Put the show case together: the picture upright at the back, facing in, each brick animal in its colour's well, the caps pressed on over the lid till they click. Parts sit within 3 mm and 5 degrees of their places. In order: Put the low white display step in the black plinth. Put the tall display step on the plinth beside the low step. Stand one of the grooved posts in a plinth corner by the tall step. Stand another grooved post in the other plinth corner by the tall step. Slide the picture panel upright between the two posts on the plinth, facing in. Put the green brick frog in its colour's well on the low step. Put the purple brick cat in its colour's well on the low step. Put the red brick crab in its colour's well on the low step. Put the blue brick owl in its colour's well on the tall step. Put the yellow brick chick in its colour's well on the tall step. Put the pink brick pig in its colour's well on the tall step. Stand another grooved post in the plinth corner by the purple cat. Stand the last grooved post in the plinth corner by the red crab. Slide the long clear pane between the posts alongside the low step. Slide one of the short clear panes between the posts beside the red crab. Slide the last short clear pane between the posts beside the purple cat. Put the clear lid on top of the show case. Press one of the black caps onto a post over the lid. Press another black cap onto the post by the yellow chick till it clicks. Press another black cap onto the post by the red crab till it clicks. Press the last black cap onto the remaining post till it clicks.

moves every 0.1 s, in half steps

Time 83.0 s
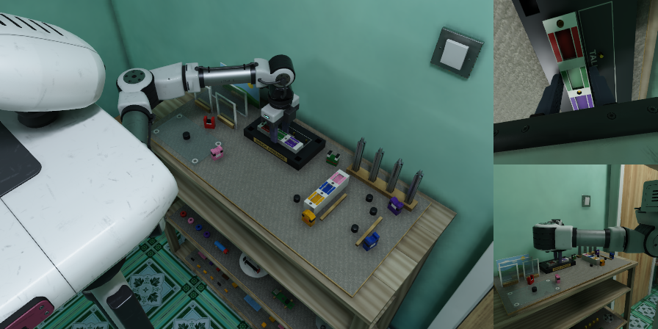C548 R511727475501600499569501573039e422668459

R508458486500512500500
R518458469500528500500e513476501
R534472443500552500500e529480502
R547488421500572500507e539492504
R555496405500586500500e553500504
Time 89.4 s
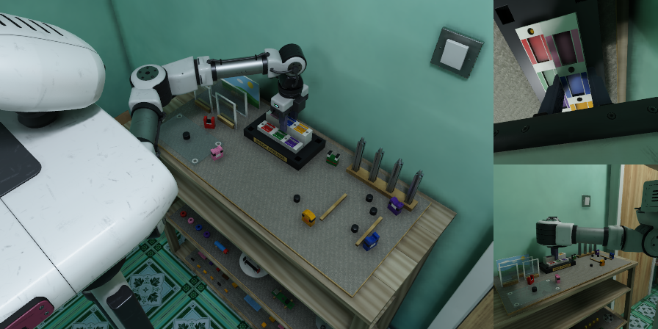C548 R517724482500600499569501573033e431666460

R500502500
hold
hold
R500500500500500500510
R500500500500500500506
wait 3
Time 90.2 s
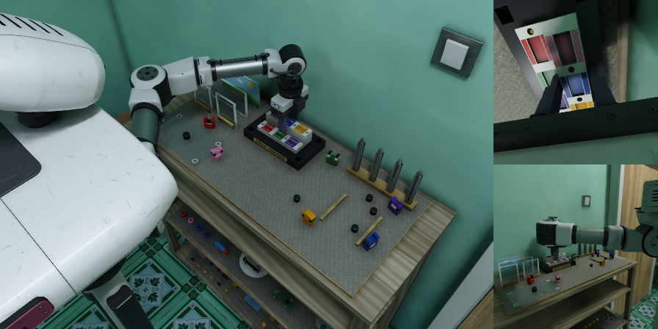C548 R517725482500600499569501573039e431666460

hold
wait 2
R500482500
R503462499
R507446495500504500500e508468498
R515442485500510500500e515462497
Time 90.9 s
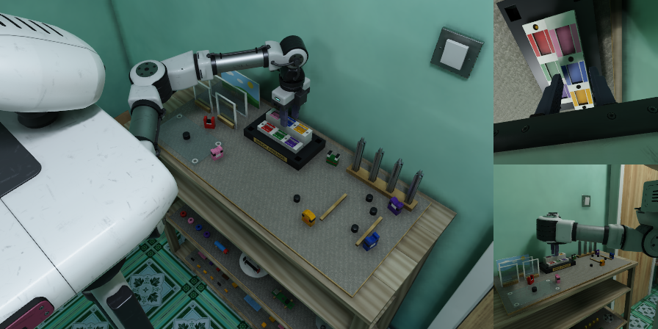C548 R518717481500600499570501571039e431663459

R540444465500524500500
R566450443500540500489
R586458429500550500500
R590458425500554500500e581478490
R591456423500554500500e587474484
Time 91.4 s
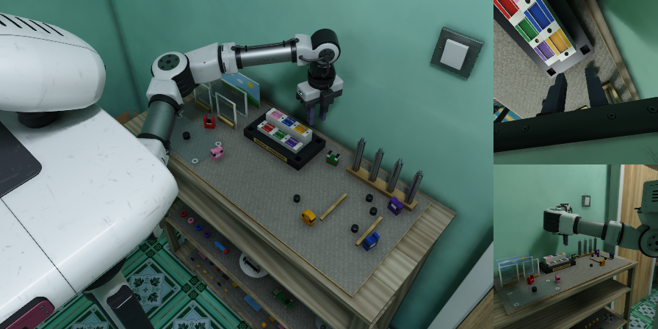C548 R537704465500600499592501539028e446657458

R590456422500554500500e587480480
R592464421498556499500e590486475
R592470421499556497500e595490470
R593480419501556498500e596496464
R594490418500558500500e598498456
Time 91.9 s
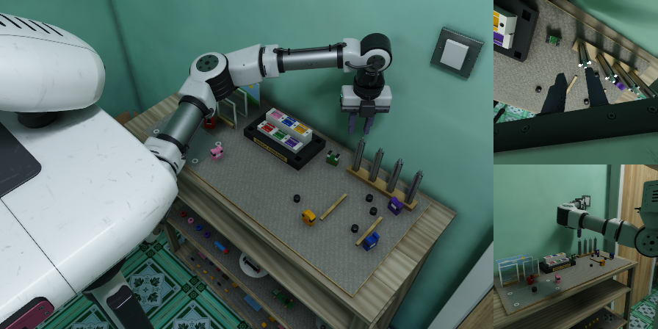C548 R561696445500600499599500490028e470653451

R597496417500558500500e596496448
R596496419501558498500e597502442
R595496420499558497500e594502434
R592498421498556499500e588500425
R579502432501548498500
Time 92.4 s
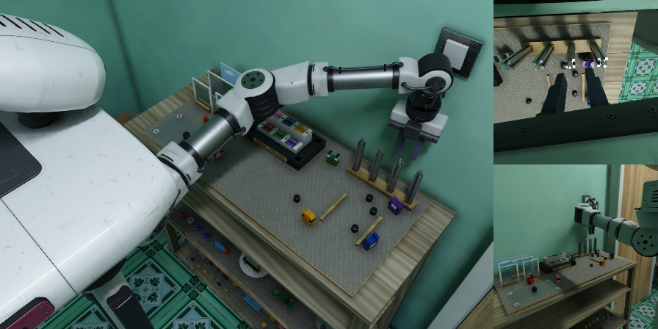C548 R586696424499600498581499442028e496653434

R563506446501538498500
R538516469501522498500
R517522486500510500500
R504516497
R500506500
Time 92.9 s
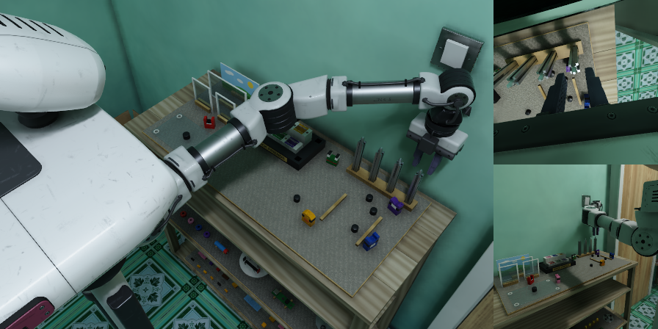C548 R593699418499600498572499430028e505655425

hold
hold
R501514503
R500528504501500498500
R498542503
